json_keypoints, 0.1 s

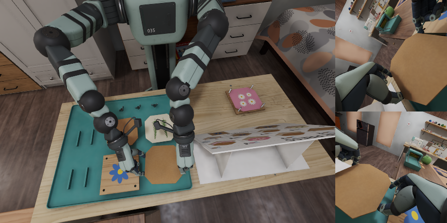R 668 -117 66, 4 47 -88, 100 -8 1, 30, tips 12 10 104, 12 69 106, 5 37 62, -9 34 55. L 678 26 66, 1 10 -99, -100 8 0, 30, tips 12 -10 104, 12 -69 105, 5 -36 62, -9 -34 55. Base. Camera 796 -21 619, -52 2 -85, 11 99 -4
{"right": {"points": [663.1, -172.9, 171.4, 643.1, -114.8, 65.3, 693.3, -118.7, 65.7], "thumb": [11.6, 9.8, 104.4], "index": [12.3, 68.7, 105.5], "middle": [5.3, 36.8, 61.9], "ring": [-8.8, 33.7, 55.2]}, "left": {"points": [676.8, 13.9, 185.6, 653.5, 28.1, 66.1, 702.9, 24.3, 66.3], "thumb": [11.7, -10.4, 104.3], "index": [12.3, -68.9, 104.8], "middle": [5.3, -36.2, 62.0], "ring": [-8.7, -33.9, 55.0]}, "base": [0.0, 0.0, 0.000]}

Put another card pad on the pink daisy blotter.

{"right": {"points": [663.5, -172.1, 172.8, 643.0, -113.9, 66.8, 693.4, -117.8, 67.0], "thumb": [13.5, 9.8, 104.5], "index": [12.3, 68.7, 104.6], "middle": [5.3, 36.8, 61.8], "ring": [-8.8, 33.7, 55.3]}, "left": {"points": [677.9, 13.2, 186.8, 654.1, 27.4, 67.4, 703.9, 23.5, 67.5], "thumb": [13.5, -10.0, 103.7], "index": [13.0, -69.3, 104.8], "middle": [5.3, -36.2, 62.1], "ring": [-8.7, -33.9, 54.7]}, "base": [0.0, 0.0, -0.001]}
